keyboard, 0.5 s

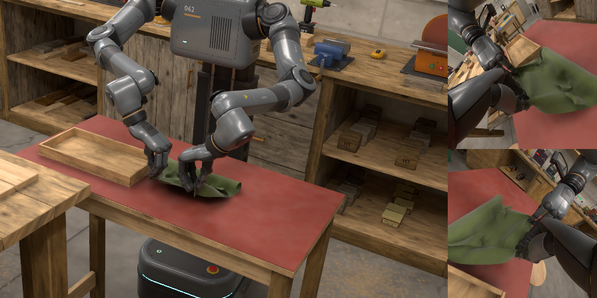R -111 726 1312, 0 100 0, 88 0 -48, 0, tips 17 40 124, 24 52 125, 6 50 126, -13 48 121. L -2 724 1254, 0 100 0, 88 1 -47, 0, tips 16 -38 124, 24 -52 125, 6 -50 126, -13 -48 121. Base. Camera 803, 4 44 90, 100 -10 0

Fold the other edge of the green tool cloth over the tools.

R> d34 r54 w65 L> d35 r55 w64
